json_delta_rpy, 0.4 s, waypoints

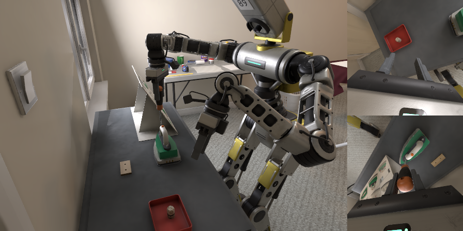R 492 -107 250, 0 0 -100, 72 70 0, 33. L 508 240 193, 41 2 -91, -69 -65 -32, 54. Base. Camera 783 717 574, -35 -83 -43, -91 41 -4

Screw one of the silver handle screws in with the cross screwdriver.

{"right": {"position": {"x": -1.2, "y": -1.8, "z": -4.9}, "rotation": {"roll": 0.0, "pitch": 0.0, "yaw": 32.6}, "grip": 0.00}, "left": {"position": {"x": -0.1, "y": 0.1, "z": 0.0}}}
